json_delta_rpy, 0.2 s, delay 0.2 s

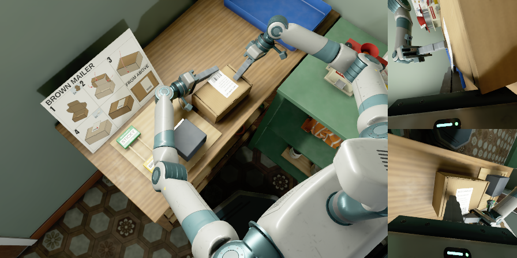R 608 -252 944, 3 55 -83, -18 82 54, 0. L 690 -199 942, -1 -99 -16, 14 16 -98, 1. Base. Camera 187 300 2069, 28 -22 -93, -60 -80 1

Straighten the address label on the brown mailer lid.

{"left": {"position": {"x": -0.4, "y": -0.1, "z": 3.6}, "rotation": {"roll": 0.3, "pitch": -1.8, "yaw": -0.1}, "grip": 0.00}}
